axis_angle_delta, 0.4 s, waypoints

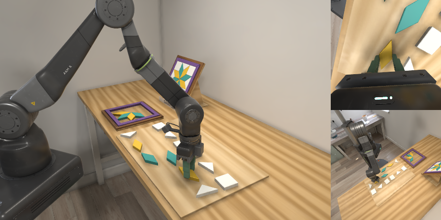R 306 -468 31, 0 0 -100, 100 -4 0, 37. Base. Camera -387 -709 584, 83 39 -40, 41 -91 -4

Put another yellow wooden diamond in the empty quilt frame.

position: 1.1 1.2 3.0; rotation: 0.07 0.09 0.99 1.7; gripper: 2.8
base: 0.0 0.0 0.0
